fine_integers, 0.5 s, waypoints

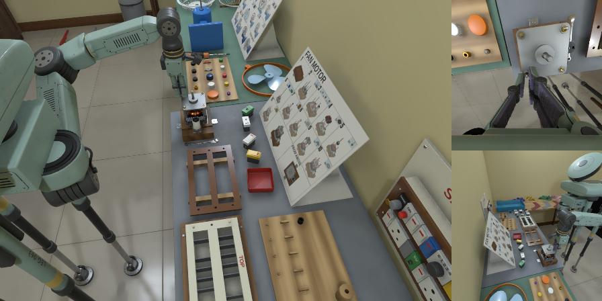R 506 379 132, 0 0 -100, -14 -99 0, 7. Base. Camera 571 -477 770, 6 66 -75, 99 -14 -4
50622,37899,13225,-31329,2227,34,701,0,0,0

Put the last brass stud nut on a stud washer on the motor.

51061,38417,13116,-25706,18065,49,468,0,-5,-1
